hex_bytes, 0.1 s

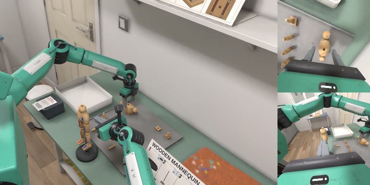R -128 703 756, -65 27 71, 74 0 67, 0. L -10 927 1147, 0 100 0, 62 0 79, 59. Base. Camera 1795, 3 60 80, 100 -5 0

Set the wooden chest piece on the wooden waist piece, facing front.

800800800800800800FFF7FF8038668107FC80076B800800800
